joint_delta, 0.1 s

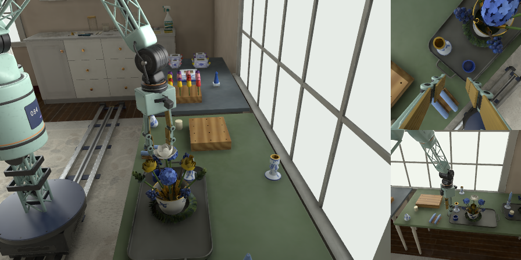R joints 26 52 99 0 29 32, 753 -354 107, 0 0 -100, -85 -53 0, 63. Torso joints 158. Base. Camera 849 -1296 689, 4 88 -48, 100 -6 -3

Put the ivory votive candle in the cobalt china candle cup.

R461489518505494484500 B500500500
